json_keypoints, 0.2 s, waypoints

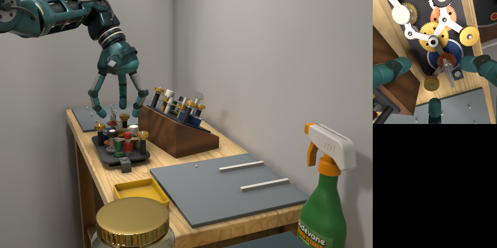R 309 252 91, 0 0 -100, -88 48 0, 71, tips 0 -43 151, 38 22 152, -38 22 151. Base. Camera 458 -701 379, 1 95 -32, 100 -1 1
{"arm": {"points": [308.9, 251.6, 210.6, 349.0, 230.1, 90.7, 269.7, 273.8, 90.5], "thumb": [0.0, -42.9, 151.0], "index": [38.3, 22.1, 151.6], "middle": [-37.8, 21.8, 151.1]}, "base": [0.0, 0.0, 0.000]}

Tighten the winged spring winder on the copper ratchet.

{"arm": {"points": [310.4, 254.8, 214.5, 351.1, 234.8, 94.6, 270.4, 275.6, 94.5], "thumb": [0.0, -43.0, 151.0], "index": [38.8, 22.2, 151.3], "middle": [-37.9, 21.7, 151.7]}, "base": [0.0, 0.0, -0.001]}
